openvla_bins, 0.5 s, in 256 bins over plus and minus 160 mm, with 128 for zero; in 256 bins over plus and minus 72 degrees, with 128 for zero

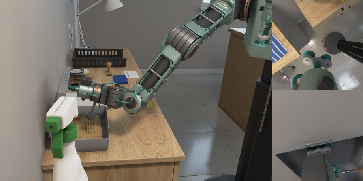R -255 -17 913, -95 -21 -25, -15 -39 91, 0. L 334 -125 726, -17 87 46, 64 -26 72, 40. Camera 535, 4 -92 -38

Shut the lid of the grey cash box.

141 131 130 126 123 138 255 128 128 128 128 128 128 255
